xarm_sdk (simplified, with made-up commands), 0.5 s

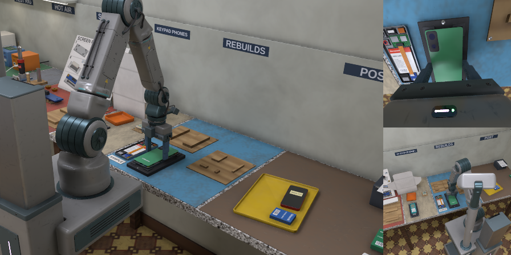R 433 16 41, 0 0 -100, -14 -99 0, 75. Base. Camera -716 -830 771, 78 48 -40, 53 -85 3
arm.set_servo_cartesian([432.9, 15.8, 40.7, 179.9, -0.1, -8.2])
arm.set_gripper_position(581)
base.move(0.0, 0.0, 0.0)

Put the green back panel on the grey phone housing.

arm.set_servo_cartesian([432.7, 15.7, 36.7, 179.9, -0.1, -8.2])
arm.set_gripper_position(549)
